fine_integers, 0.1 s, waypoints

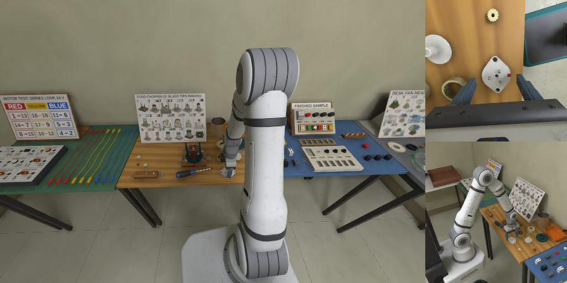R 442 -46 38, 0 0 -100, -98 18 0, 78. Base. Camera 3 133 710, 69 -15 -71, -21 -98 0
44182,-4556,3804,-20150,24066,-12,7782,0,0,0

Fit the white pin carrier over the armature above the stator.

44185,-4562,1352,-20041,24179,-13,7782,-24,-6,6
